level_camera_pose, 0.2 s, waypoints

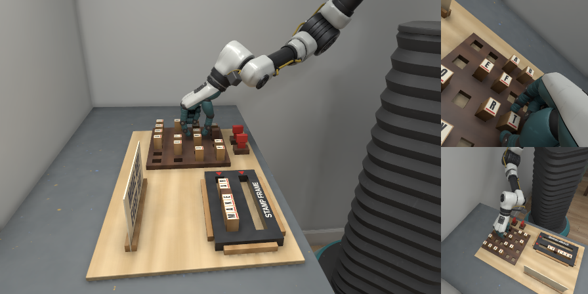R -58 340 770, 0 100 0, -99 0 -13, 16, tips 15 25 124, 15 69 125, 7 43 74, -10 40 67, -21 39 59. Base. Camera 387, 1 45 89, 100 -3 0
R486585443500600500401500487016t500500500i500500500m500500500r500500500l500500500 B500500500

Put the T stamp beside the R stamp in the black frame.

R486585443500600500401500487010t500504500i500495500m499500499r500501499l499500500 B500500501
